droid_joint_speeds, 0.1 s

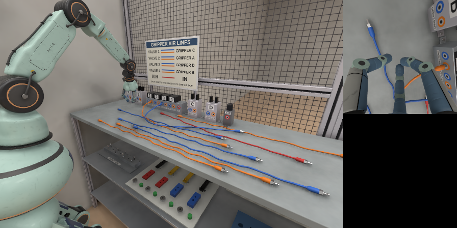R joints -7 29 97 23 34 33, 557 125 84, 21 26 -94, 72 -69 -3, 14, tips 0 -26 146, 8 5 147, -9 5 146. Torso joints 286. Base. Camera -127 -748 366, 74 58 -34, 61 -79 -2

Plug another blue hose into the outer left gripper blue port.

[0.00, 0.00, 0.16, 0.49, -0.04, -1.27, 0.90, 0.000, 0.000, 0.000, 0.000, 0.000, 0.000, 0.000, 0.000, 0.000, 0.000, 0.000, 0.000, 0.00]
